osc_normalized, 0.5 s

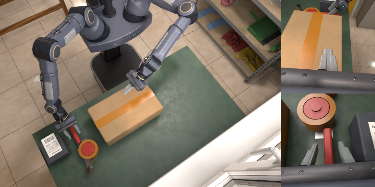R 528 -554 839, 62 0 -78, 4 -100 3, 48. L 509 -197 987, 4 -76 -64, -100 -6 0, 0. Base. Camera 894 -369 2074, -29 21 -94, 53 85 3

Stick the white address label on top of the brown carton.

[-0.206, -0.217, 0.226, -0.419, -0.205, 0.268, 0.53, 0.000, 0.000, 0.000, 0.000, 0.000, 0.000, 0.99, 0.000, 0.000, 0.000]
